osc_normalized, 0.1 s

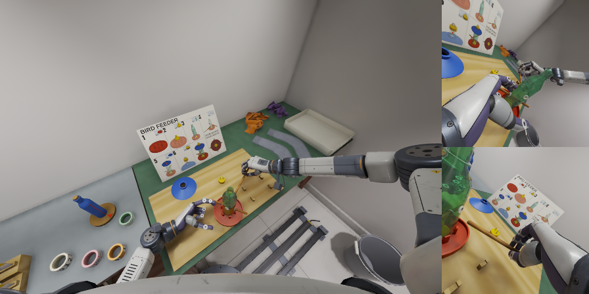R 535 -132 104, 16 34 -93, 47 80 37, 5, tips 15 37 124, 22 57 124, 4 58 123, -10 40 66, -22 39 59. L 336 37 113, -8 -99 -10, -100 8 1, 78, tips 16 0 125, 24 -93 125, 7 -93 125, -10 -40 66, -22 -39 59. Base. Head -1 47. Camera 130 -1 731, 68 -1 -73, -1 -100 0

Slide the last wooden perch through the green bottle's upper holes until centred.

[0.005, 0.048, 0.017, 0.049, -0.023, 0.059, 1.00, 0.000, 0.000, 0.000, 0.000, 0.000, 0.000, 0.000, 0.000, 0.000, 0.000, 0.000, 0.000, 0.000, 0.000, 0.000, 0.000, 0.000, 0.000, 0.000, 0.000, 0.000, -0.64, 0.000, 0.000, 0.000, 0.000, 0.000, 0.000, 0.000, 0.000, 0.000, 0.000, 0.000, 0.000, 0.000, 0.000, 0.000, 0.000, 0.000, 0.000, 0.000, 0.000]
